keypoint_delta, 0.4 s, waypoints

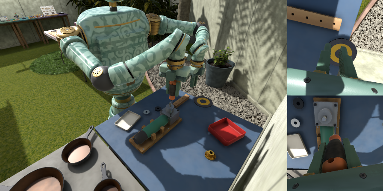R 107 368 528, -1 100 -2, 84 0 -54, 30. L 268 471 746, 0 100 0, 74 1 68, 17. Base. Camera 585, -3 58 81, 100 5 0

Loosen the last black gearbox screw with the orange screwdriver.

R500496500525500484474500517 L498500497 B500500500
